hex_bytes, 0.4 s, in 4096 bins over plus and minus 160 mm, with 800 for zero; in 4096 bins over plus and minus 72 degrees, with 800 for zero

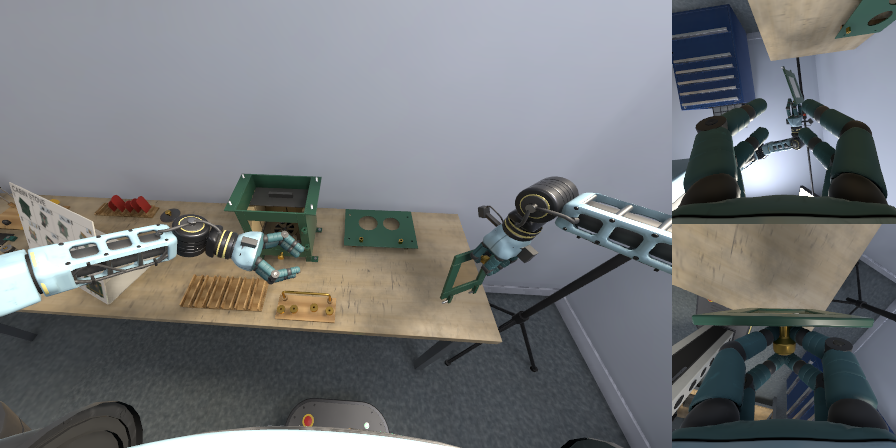R 367 518 302, 0 100 -1, 93 0 37, 0, tips 19 -5 129, 19 7 129, -19 6 130, -19 -5 130. L -98 486 292, 91 41 -3, 9 -13 99, 36, tips 18 26 131, 19 -26 131, -19 -26 131, -19 25 131. Base. Camera 783, 0 77 64, 100 0 0

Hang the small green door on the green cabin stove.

82072A7638097FE9DCFFF80080080080080D80E80080080080080F7FB820779A787D6631827AD7800800800800800800800800800800800800800800800
